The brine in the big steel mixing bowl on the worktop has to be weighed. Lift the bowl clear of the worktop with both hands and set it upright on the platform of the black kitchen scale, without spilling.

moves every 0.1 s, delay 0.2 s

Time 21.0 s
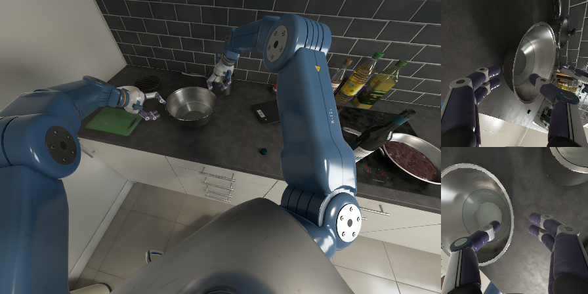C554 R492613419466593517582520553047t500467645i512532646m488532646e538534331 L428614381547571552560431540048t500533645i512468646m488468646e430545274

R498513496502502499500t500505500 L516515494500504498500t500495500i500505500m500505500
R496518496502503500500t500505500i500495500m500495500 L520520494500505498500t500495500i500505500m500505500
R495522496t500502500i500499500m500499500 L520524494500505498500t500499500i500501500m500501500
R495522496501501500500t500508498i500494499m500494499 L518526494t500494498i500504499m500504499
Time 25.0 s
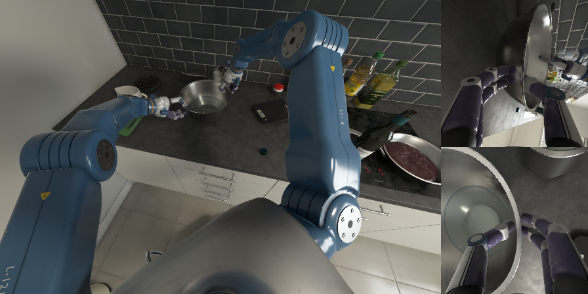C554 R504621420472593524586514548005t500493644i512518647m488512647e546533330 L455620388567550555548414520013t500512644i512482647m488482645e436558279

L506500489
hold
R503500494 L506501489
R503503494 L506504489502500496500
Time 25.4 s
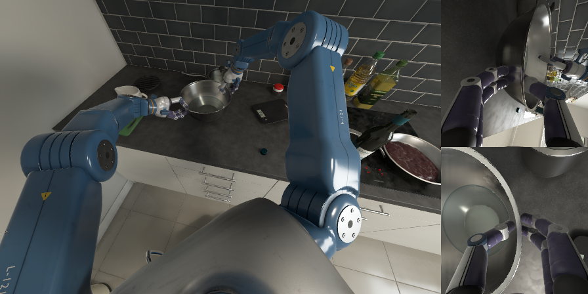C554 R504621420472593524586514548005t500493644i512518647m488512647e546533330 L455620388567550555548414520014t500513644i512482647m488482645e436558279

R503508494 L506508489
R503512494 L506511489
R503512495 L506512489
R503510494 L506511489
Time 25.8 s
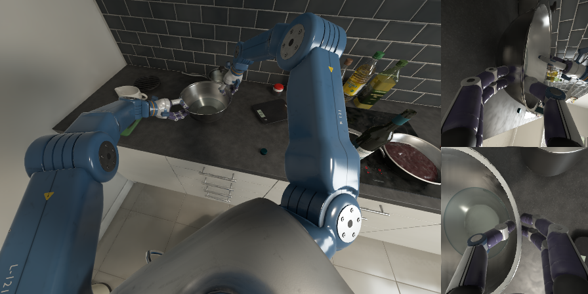C554 R504623420472593524586514548005t500493644i512518647m488512647e546534331 L455622388567550555548414519014t500513644i512482647m488481645e436559279

R502507494 L506507488
R502505494 L506507487t500486493i500514495m500515496
L507504487t500495498i500505499m500505499
R503499494 Lt500501500i500499500m500499500
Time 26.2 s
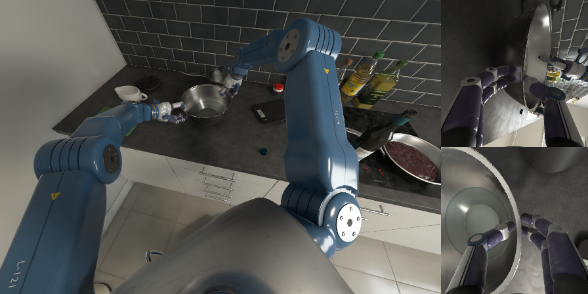C554 R504628420472593524586514548005t500493644i512518647m488512647e546536332 L455627388567550555548414519014t500513645i512482647m488481645e435563280

Rt500516492i500478491m500481491 L507502487t500503500i500497500m500497500
Lt500506500i500497499m500497500
Lt500516501i500492499m500489501
Lt500514501i500491499m500488501
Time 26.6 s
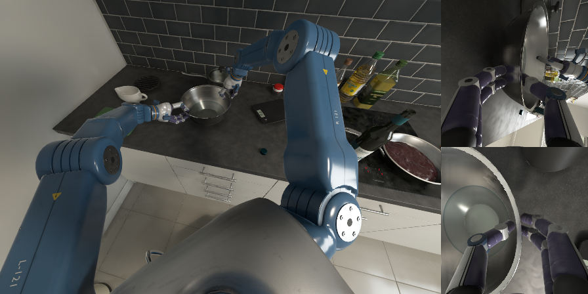C554 R504628421472593524586514548005t500493644i512518647m488512647e545537333 L455627389568548556546413518020t500515645i512477648m488478645e435564280

Li500494499m500489500
Li500499500m500499500
Lm500505500
Li500502500
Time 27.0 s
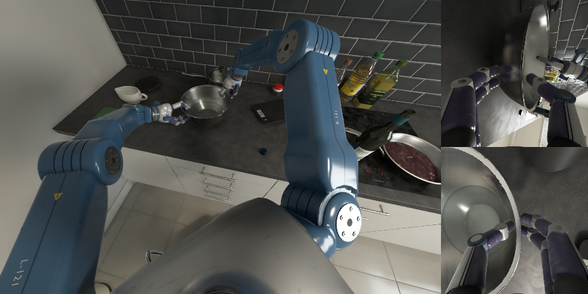C554 R504628420472593524586514548005t500492644i512518647m488511647e545537333 L455628389568547556545413518044t500529646i512470646m488466646e435565280

hold
hold
hold
hold
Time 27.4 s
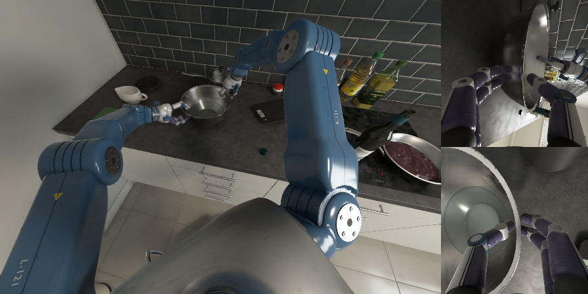C554 R504628420472593524586514548005t500492644i512518647m488511647e545537332 L455628389568547556545413517041t500529646i512472647m488471646e435565280

hold
L504500487
hold
hold
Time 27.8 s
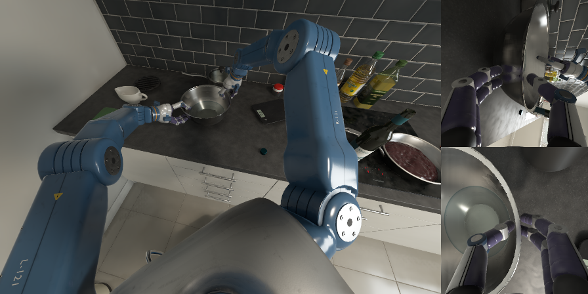C554 R504628420472593524586514548005t500492644i512518647m488511647e545537333 L455628389568547556545413518041t500529646i512472647m488472646e435565280

hold
L502499486t500506500i500494500m500494500
L499495485t500510500i500490500m500490500
R505500496500501499500 L496490483499500499500i500491500
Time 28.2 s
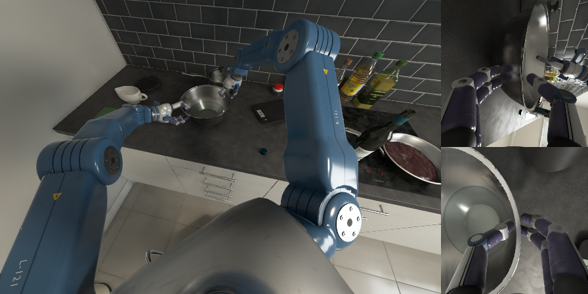C554 R504628420472593524586514548005t500492644i512518647m488511647e545537333 L455627389568547556545413517041t500529646i512472647m488472646e435565280

R509499496500502499500 L493488482
R514499497500503499500 L490484479499500499500
R520498499500503499500 L489481475
R527497500500504499500 L488481466500500500500
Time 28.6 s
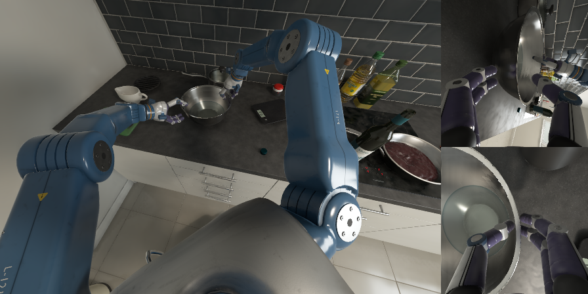C554 R505628420472593524587514547005t500492645i512517646m488511647e546537332 L452623387568546557545412517059t500538646i512463647m488463646e434559279

R534497500500506499500 L487484457
R537496500500507499500 L487484453
R540496501500508499500 L487483455
R540497501500508499500 L489486462
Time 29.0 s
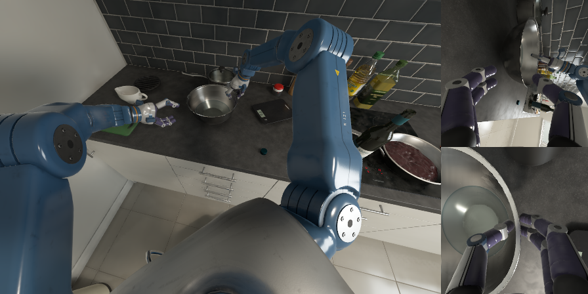C554 R515629421474593525590514541005t500491645i512516646m488511647e552537332 L444615374567546558545412517060t500539646i512462647m488462646e434543274

R541497501500508499500i500481492m500483492 L491488469
R539496500500508498500 L495491477
R535496499500507498500 L498494485
R529496499500506498500 L500497491
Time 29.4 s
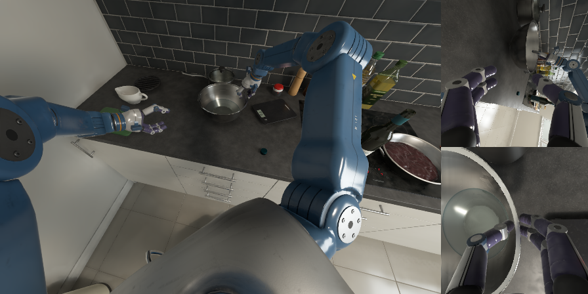C554 R530628423476593528594515532005t500491645i512516646m488511647e562538331 L439610360567546558545412517060t500539646i512462647m488462646e432531267

R523497498499505498500
R517497497
R513497496500502499500
R509497495500502499500
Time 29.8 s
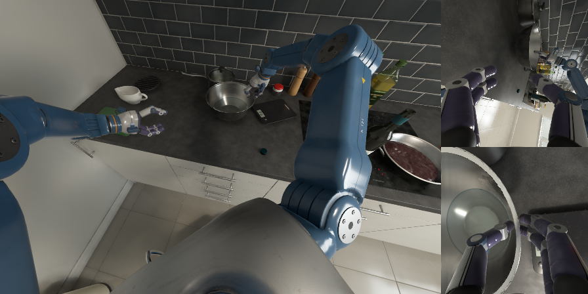C554 R539628425479593529596514526005t500491645i512516646m488511647e568540330 L438609358568546557545412517060t500539646i512462647m488462646e431529266

hold
hold
hold
hold
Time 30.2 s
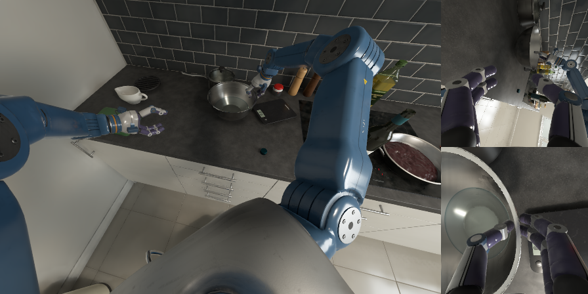C554 R541628425479593529596514524005t500491645i512516646m488511647e569540330 L438609358568546557545412517060t500539646i512462647m488462646e431529266

hold
L503498498
hold
hold
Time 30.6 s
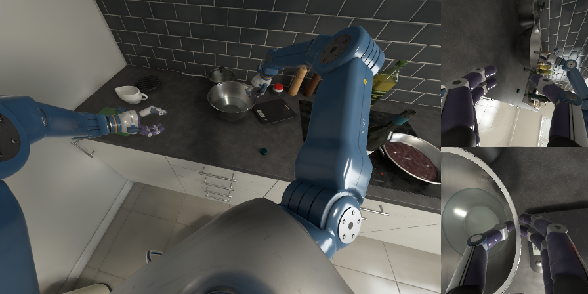C554 R541628425479593529596514524005t500491645i512516646m488511647e569540330 L438609358568546557545412517060t500539646i512462647m488462646e431529266

L503499497
hold
Rm500482491
R505495495500501498500
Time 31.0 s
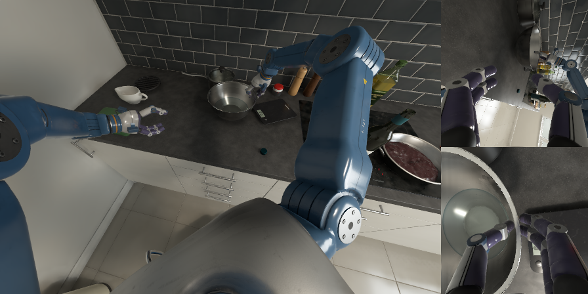C554 R541628425479593529596514524005t500491645i512516646m488511647e569540330 L438609358568546557545412517060t500539646i512462647m488462646e431529266

R505493494501501497500
R506490494501501495500
R508489492502502493500
R509487492502502492500
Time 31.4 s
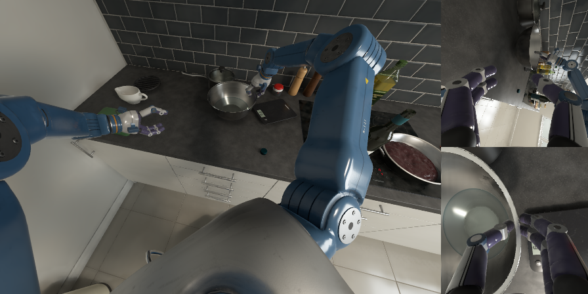C554 R541627425481593530596512524005t500491645i512516646m488511647e569539330 L438609358568546557545412517060t500539646i512462647m488462646e431529266

R511485491503503491500
R511485491503503490500
R513486491503503490500
R519488492502503492500
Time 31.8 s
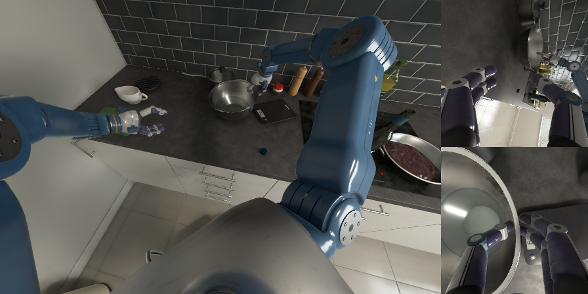C554 R543623424492594534597501522005t500491645i512516646m488511647e570536327 L438609358568546557545412517060t500539646i512462647m488462646e431529266

R526492492501503495500
R531495493500503497500
R533497493500504499500
R533498493500504500500
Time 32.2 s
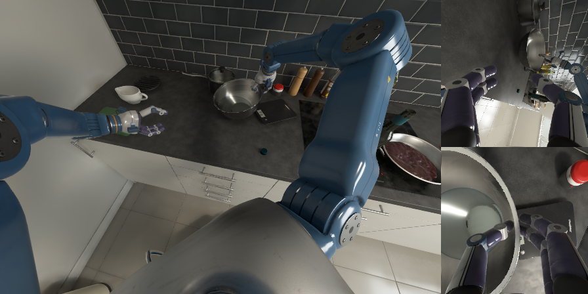C554 R550619423501593537598491519005t500491645i512516646m488510647e574533325 L438609358568546557545412517060t500539646i512462647m488462646e432529266

R532499493500503501500
R531499495499503504500
R531500495498503506500
R531502496497502508500i500483493
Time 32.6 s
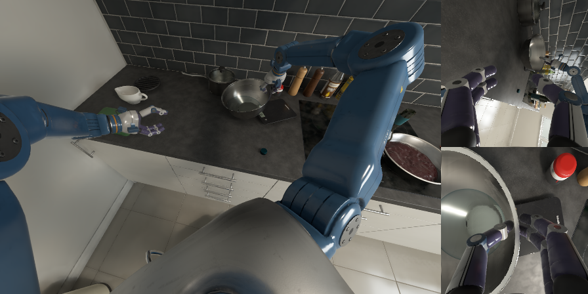C554 R560620422501593538599493515005t500491645i512516646m488510647e582537322 L438609358568546557545412517060t500539646i512462647m488462646e431529266

R531504496497502508500
R530505496497503508500
R530505495497503508500
R531503494497503505500
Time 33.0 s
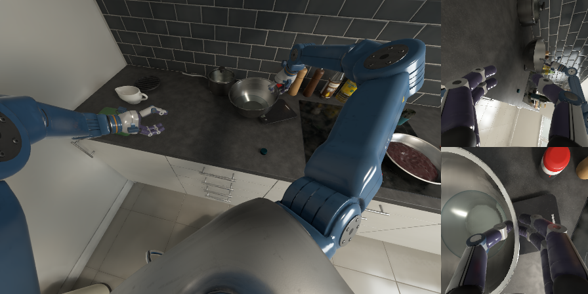C554 R571621423490593535599506512005t500490645i512515646m488510646e589543322 L438609358568546557545412517060t500539646i512462647m488462646e431529266

R531500493498503502500
R530498492499503501500
R530498491500504500500
R530497491500504499500
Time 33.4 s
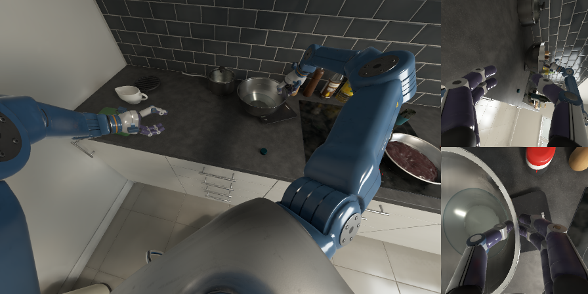C554 R581623424484593532599513509005t500490645i512515646m488510647e591548323 L438609358568546557545412517060t500539646i512462647m488462646e431529266

R530495491500504499500
R529495491500504499500
R528496491500504499500
R525497490
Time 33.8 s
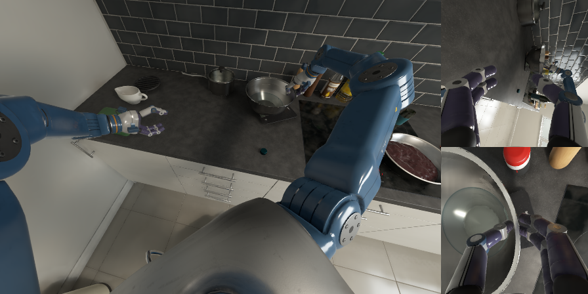C554 R592624424485593533599515505005t500490645i512515646m488510647e593552322 L438609358568546557545412517060t500539646i512462647m488462646e431529266

R521496491500503498500
R516496491
R510496490500502500500t500515493i500487495m500487494
R505496490t500505498i500496499m500495498
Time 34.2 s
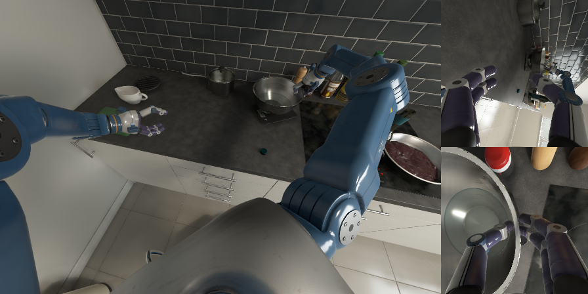C554 R602624424486593534599514501005t500490645i512515646m488510647e593554323 L438609358568546557545412517060t500539646i512462647m488462646e431529266

Rt500499500i500501500m500501500
R501496491t500497500i500503500m500503500
Rt500495500i500505500m500504499
Rt500491500i500507500m500507499
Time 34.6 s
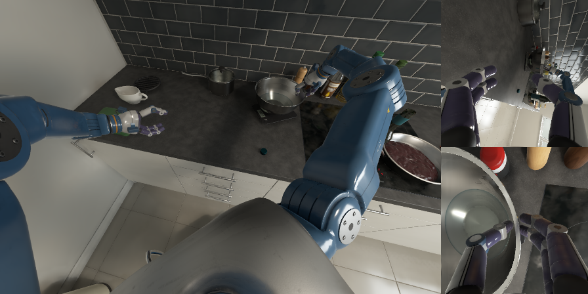C554 R605624424486593534599515500007t500489645i512516647m488512647e593556323 L438609358568546557545412517060t500539646i512462647m488462646e431529266

Rt500491500i500503500m500507499
Rt500495500i500499500m500506499
Rm500502500
Rm500499500
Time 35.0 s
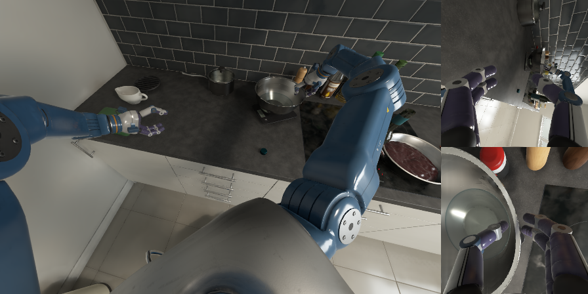C554 R605624424486593534599515500024t500480645i512522647m488520647e593556324 L438609358568546557545412517060t500539646i512462647m488462646e431529266

hold
hold
hold
hold
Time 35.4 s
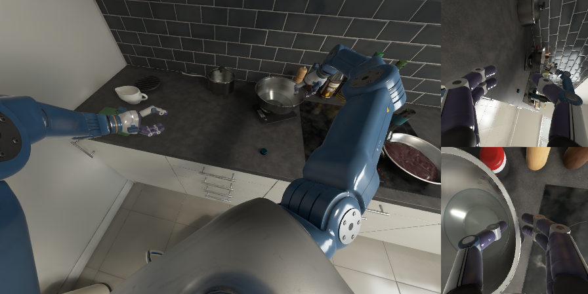C554 R605624424487593534599515500023t500479645i512520646m488520646e593556324 L438609358568546557545412517060t500539646i512462647m488462646e431529266

R500497490
R499497490
hold
R500498490
